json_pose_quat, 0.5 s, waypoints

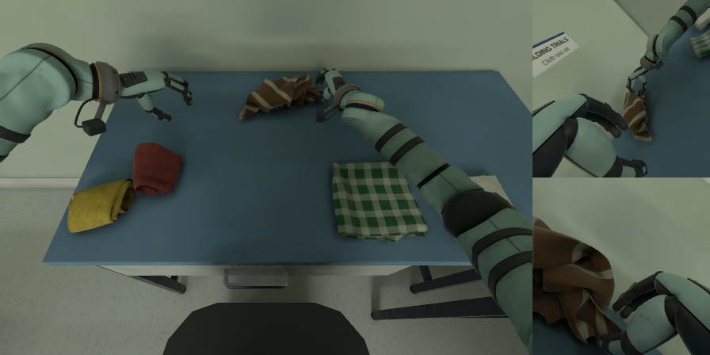R 742 -153 832, 56 22 -80, 81 7 59, 31, tips 12 17 105, 17 61 106, 3 61 105. L 547 184 943, 20 -29 -94, -54 77 -35, 40, tips 13 -13 104, 18 -65 105, 4 -66 105. Base. Head 0 48. Camera 167 1 1298, 52 0 -86, 0 -100 0
{"right": {"position": [0.742, -0.153, 0.832], "rotation": [0.148, 0.621, 0.716, 0.283], "gripper": 0.031, "thumb": [0.012, 0.017, 0.105], "index": [0.017, 0.061, 0.106], "middle": [0.003, 0.061, 0.105]}, "left": {"position": [0.547, 0.184, 0.943], "rotation": [0.054, -0.295, 0.939, -0.169], "gripper": 0.040, "thumb": [0.013, -0.013, 0.104], "index": [0.018, -0.065, 0.105], "middle": [0.004, -0.066, 0.105]}, "base": [0.000, 0.000, 0.000], "head": [0.000, 0.839]}

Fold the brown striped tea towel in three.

{"right": {"position": [0.746, -0.152, 0.827], "rotation": [0.148, 0.622, 0.716, 0.282], "gripper": 0.019, "thumb": [0.012, 0.024, 0.105], "index": [0.017, 0.054, 0.106], "middle": [0.003, 0.056, 0.106]}, "left": {"position": [0.546, 0.184, 0.943], "gripper": 0.041, "index": [0.018, -0.066, 0.105]}}
